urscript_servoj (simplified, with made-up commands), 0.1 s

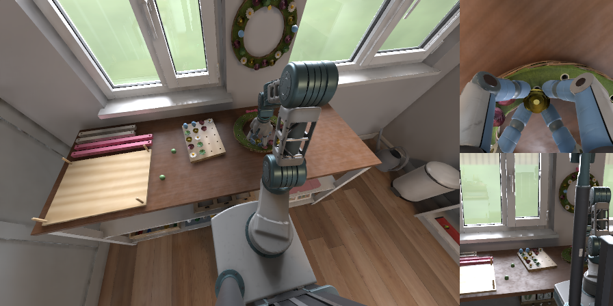R joints 26 -18 10 130 0 40 -14, 499 -115 836, 0 0 -100, 100 9 0, 26, tips 0 -24 155, 24 0 156, 0 22 156, -21 0 157. Torso joints 529. Base. Camera 9 148 1490, 56 -12 -82, -21 -98 0
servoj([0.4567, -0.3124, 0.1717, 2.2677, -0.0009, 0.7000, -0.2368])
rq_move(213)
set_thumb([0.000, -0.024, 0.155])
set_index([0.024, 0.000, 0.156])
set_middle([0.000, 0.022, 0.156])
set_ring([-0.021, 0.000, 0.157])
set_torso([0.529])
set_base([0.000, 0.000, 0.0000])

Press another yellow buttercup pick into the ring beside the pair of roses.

servoj([0.4545, -0.3098, 0.2279, 2.2757, 0.0002, 0.6369, -0.2371])
rq_move(236)
set_thumb([0.000, -0.009, 0.148])
set_index([-0.009, 0.002, 0.136])
set_middle([0.000, -0.009, 0.136])
set_ring([0.013, 0.002, 0.135])
set_base([0.000, 0.000, -0.0003])
